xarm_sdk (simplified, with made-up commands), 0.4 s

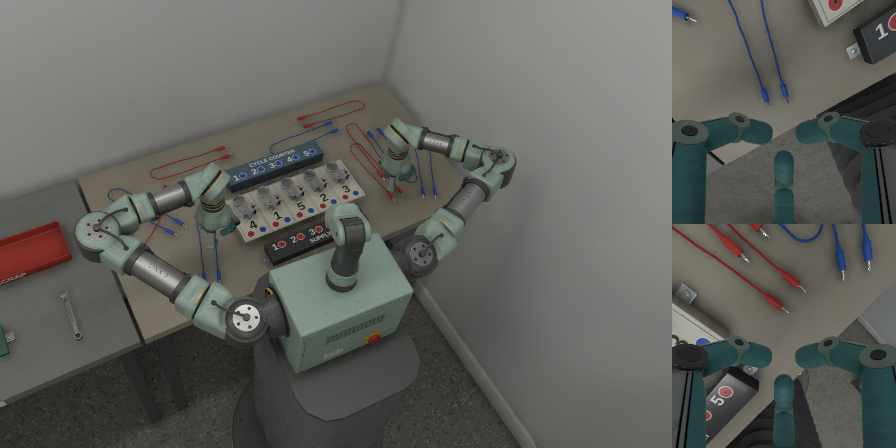R 415 -429 125, 2 -17 -99, -96 -27 2, 23, tips 0 -20 133, 17 10 132, -17 10 132. L 385 167 186, 0 0 -100, 0 -100 0, 23, tips 0 20 132, 17 -10 132, -17 -10 132. Base. Camera -482 404 1540, 47 -34 -81, -44 -89 11
right.set_servo_cartesian([415.3, -428.7, 125.1, 178.6, -9.6, -74.0])
right.set_gripper_position(140)
right.move_thumb(0.0, -20.2, 132.6)
right.move_index(16.8, 9.8, 132.3)
right.move_middle(-16.8, 9.5, 132.3)
left.set_servo_cartesian([384.7, 166.5, 186.0, 179.9, 0.0, 0.0])
left.set_gripper_position(139)
left.move_thumb(0.0, 19.7, 132.5)
left.move_index(16.8, -9.8, 132.2)
left.move_middle(-17.1, -9.9, 132.3)
base.move(0.0, 0.0, 0.0)

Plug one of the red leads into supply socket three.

right.set_servo_cartesian([418.7, -447.5, 85.9, 174.8, -9.6, -54.7])
right.set_gripper_position(141)
right.move_thumb(0.0, -20.2, 132.7)
right.move_index(17.1, 9.8, 132.4)
right.move_middle(-17.1, 9.7, 132.4)
left.set_servo_cartesian([385.0, 166.5, 186.1, 179.9, 0.0, 0.0])
left.set_gripper_position(140)
left.move_thumb(0.0, 19.9, 132.6)
left.move_index(17.3, -9.8, 132.2)
left.move_middle(-17.2, -9.9, 132.2)
